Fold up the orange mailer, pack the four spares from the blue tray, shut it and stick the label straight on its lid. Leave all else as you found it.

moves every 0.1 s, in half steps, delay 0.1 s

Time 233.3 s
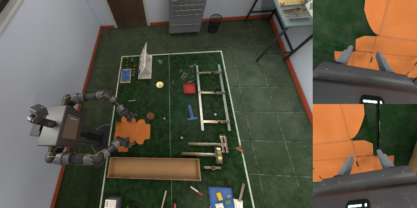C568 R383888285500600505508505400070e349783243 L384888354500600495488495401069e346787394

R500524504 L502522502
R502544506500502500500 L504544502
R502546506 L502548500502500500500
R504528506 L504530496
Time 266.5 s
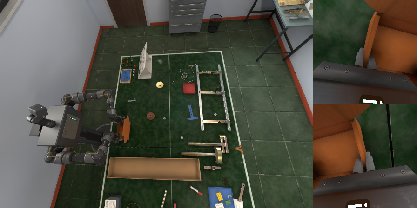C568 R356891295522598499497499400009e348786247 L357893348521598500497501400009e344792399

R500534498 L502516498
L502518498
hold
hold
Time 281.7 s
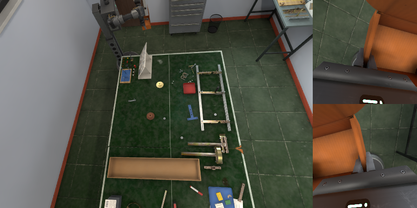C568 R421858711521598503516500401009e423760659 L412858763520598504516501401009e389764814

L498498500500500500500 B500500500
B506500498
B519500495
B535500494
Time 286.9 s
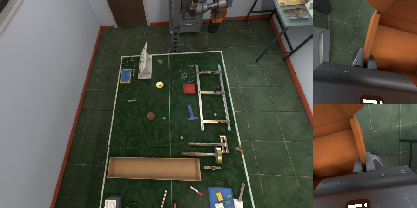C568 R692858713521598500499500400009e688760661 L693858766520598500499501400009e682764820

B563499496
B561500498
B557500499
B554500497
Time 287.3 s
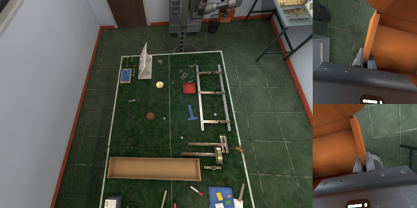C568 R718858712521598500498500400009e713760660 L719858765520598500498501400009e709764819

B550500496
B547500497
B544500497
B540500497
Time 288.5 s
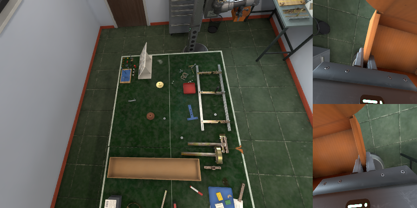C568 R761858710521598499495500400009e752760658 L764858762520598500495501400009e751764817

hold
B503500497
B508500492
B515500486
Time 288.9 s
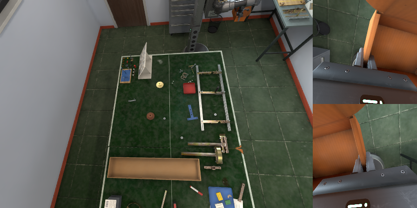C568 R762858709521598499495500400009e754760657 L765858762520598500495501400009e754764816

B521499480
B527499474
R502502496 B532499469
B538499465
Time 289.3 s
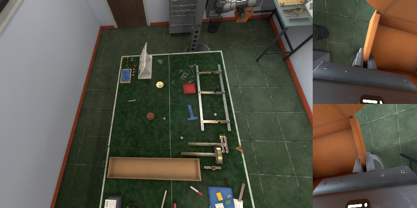C568 R770858701521598498489500401009e759760649 L776858754520598498489501401009e771764807

R500500498 L500500498 B543498459
L502500498 B548498454
B553497450
B557497447
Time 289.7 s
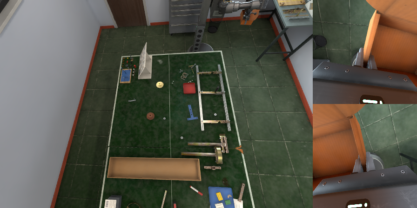C568 R786858682520598495475500403009e767760633 L799858733520598495475501403009e799764788

B561497443
B564496441
B567496437
R498500498 B571495433
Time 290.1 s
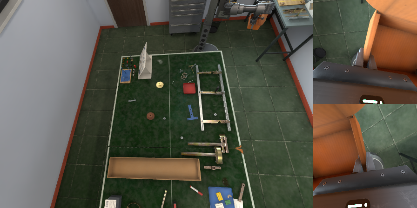C568 R800858659519598492460500408009e775760610 L821858707519598492460501408009e833764757

L500500496 B573495432
B574495430
B575495431
B576495429
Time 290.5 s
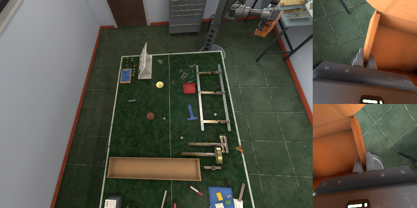C568 R815858620517598488440500420009e778760582 L846858663517598489440501420009e866764715

B577494427
B577494427
B576494429
B575495431
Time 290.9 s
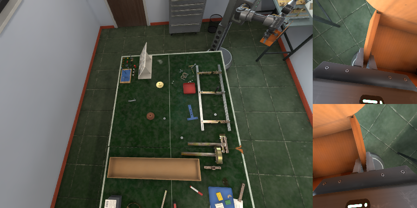C568 R819858587514598485426500432009e776760553 L858858623514598486426501432009e890764663

B574495431
B572495433
B569495435
B567495438
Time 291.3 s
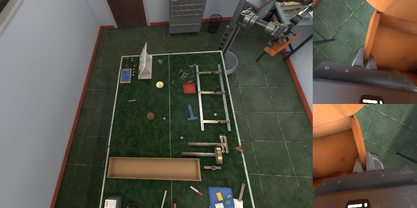C568 R817858551511598482414500449009e768760527 L863858578511598483414501449009e902764612

B564496441
B560496445
B556497449
B552497454
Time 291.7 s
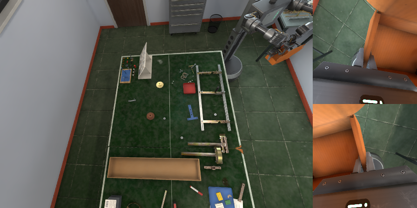C568 R808858517507598480406500467009e757760506 L858858535507598481406501467009e904764567

B547497459
B542498463
B537498469
B531499475
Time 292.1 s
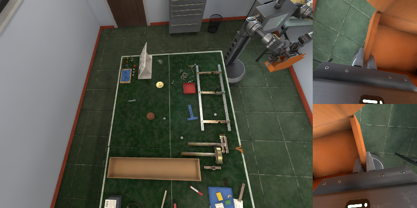C568 R800858499505598480403500477009e747760492 L852858511505598481403501477009e900764535

R502498502 B525499480
L502498504 B520499486
R502498504 L502498504 B514499490
B508499495
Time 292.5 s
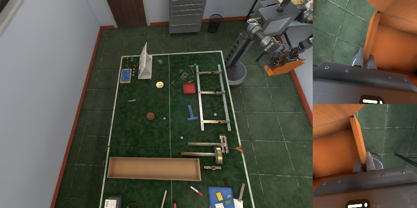C568 R795858489504598479401500483009e743760486 L847858498504598480401501483009e898764521

hold
hold
hold
hold
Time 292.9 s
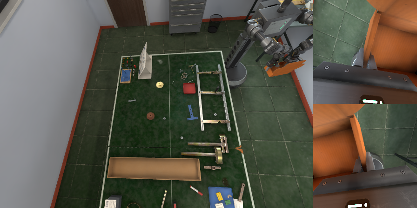C568 R796858488504598479401500483009e743760485 L848858497504598480401501483009e898764520

hold
hold
hold
hold
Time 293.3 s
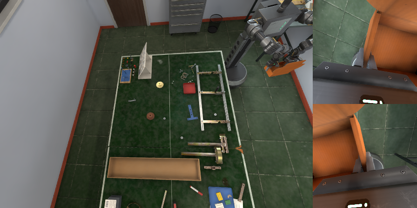C568 R795858488504598479401500484009e743760486 L847858496504598480401501484009e898764520

B500500500
B501500500
B504500500
B508500499
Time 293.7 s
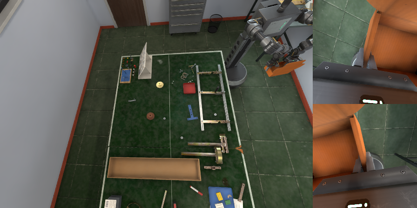C568 R795858487503598479401500484009e743760485 L847858496504598480401501484009e898764519

B512500500
B515500501
B519500502
B522500501
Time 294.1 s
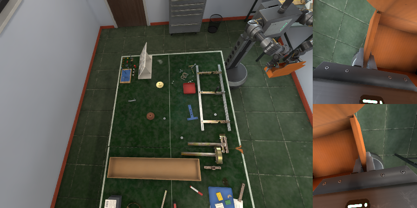C568 R794858482503598479401500485009e742760480 L846858490504598480401501485009e898764512

B526500501
B529500501
B533501502
B535501502
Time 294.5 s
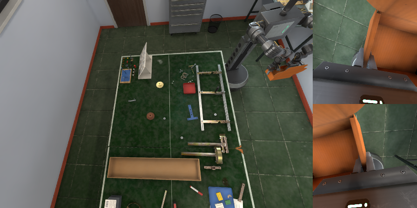C568 R794858471503598479401500487009e743760469 L847858479503598480401501487009e898764498

B539501500
B542501497
B545501497
B548501495
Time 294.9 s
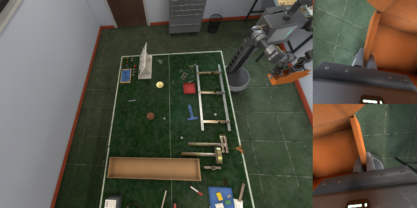C568 R796858455503598479401500488009e744760452 L849858462503598480401501487009e900764480

B552501493
B554501492
B557501491
B559500490
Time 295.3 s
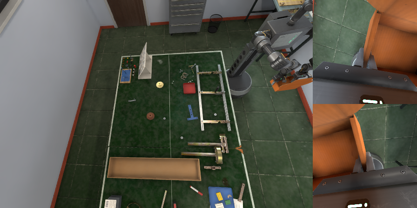C568 R798858434502598479401500489009e745760431 L850858439503598480401501489009e902764456

B561500488
B563500489
B566500490
B569500488
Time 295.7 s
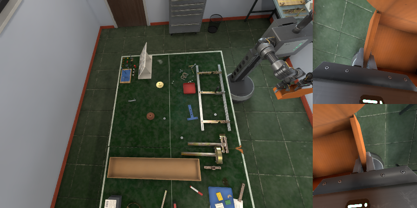C568 R797858405502598479400500492009e745760407 L850858409502598480400501492009e903764428

B570500488
B571500488
B573500488
B575499487
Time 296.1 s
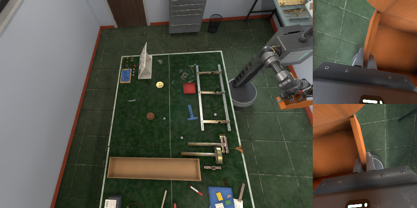C568 R797858379501598479400500495009e745760379 L850858382502598480400501495009e903764395

B575499487
B576499488
B578500489
B579499488
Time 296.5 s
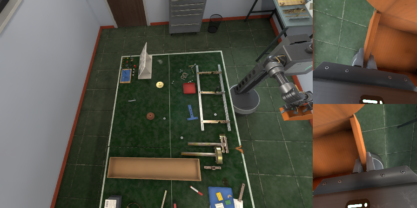C568 R795858348500598479400500499009e743760349 L847858348501598480400501499009e901764359

B579499487
B580499487
B580499489
B580499488
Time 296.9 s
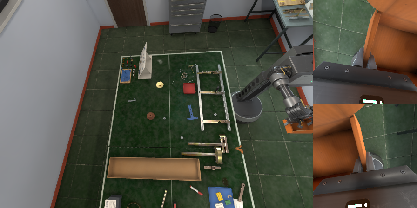C568 R792858315500598479400500502009e740760319 L844858314500598480400501502009e898764323

B581499488
B581499488
B579499488
B579499488
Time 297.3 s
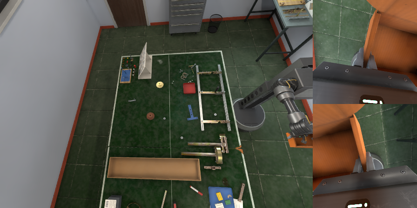C568 R787858282499598479400500506009e735760288 L840858279499598480400501506009e894764286

B578499488
B577499489
B577499489
B576499489
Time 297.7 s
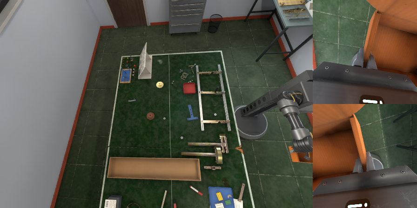C568 R782858251498598479400500509009e730760258 L835858246499598480400501509009e889764251

B574499489
B572499490
B571499490
B569499490
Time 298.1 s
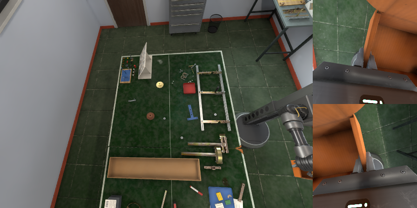C568 R776858221497598479401500513009e725760230 L828858214498598480401501513009e883764218

B567500490
B565500491
B563499490
B560499489
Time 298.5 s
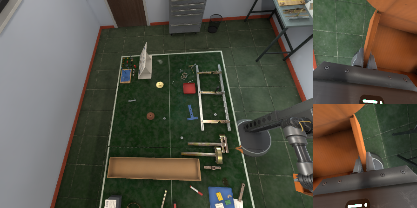C568 R770858194497598479401500515009e719760205 L822858186498598480401501515009e877764189

B557500492
B556500493
B553500491
B550499491
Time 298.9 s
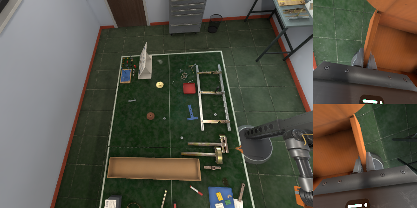C568 R763858169496598479402500518009e713760184 L815858159497598480402501518009e871764164

B547500493
B544500494
B540500494
B537500493
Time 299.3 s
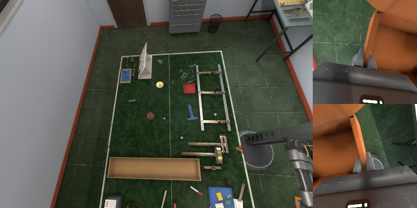C568 R759858153496598479402500520009e709760168 L810858142497598480402501520009e866764144

B534500494
B531500495
B528500495
B524500496
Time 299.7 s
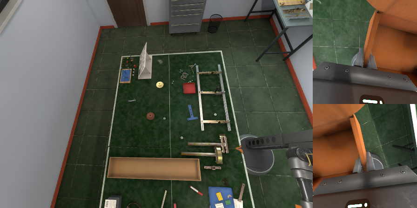C568 R754858138496598480402500521009e705760156 L806858127496598480402501521009e862764130

B520500497
B517500498
B513500498
B510500498
